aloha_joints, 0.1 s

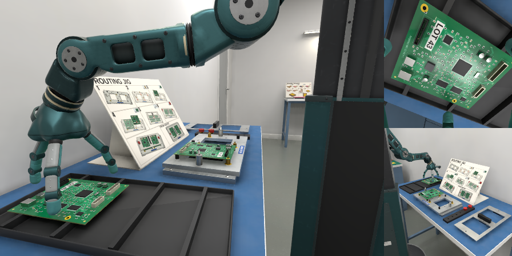R joints 50 30 55 -10 -46 -164, 412 -411 50, 0 0 -100, -48 88 0, 148, tips 0 -87 151, 76 44 151, -76 44 151. Torso joints 833. Base. Camera 517 17 232, -72 -66 -21, -67 74 -2
[0.865, 0.523, 0.956, -0.181, -0.799, -2.857, 1.00, 0.000, -0.087, 0.151, 0.076, 0.044, 0.151, -0.076, 0.044, 0.151, 0.833, 0.000, 0.000, 0.000]

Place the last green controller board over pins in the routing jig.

[0.864, 0.532, 0.908, -0.189, -0.760, -2.847, 1.00, 0.000, -0.086, 0.151, 0.076, 0.044, 0.150, -0.076, 0.043, 0.151, 0.833, 0.000, 0.000, 0.000]
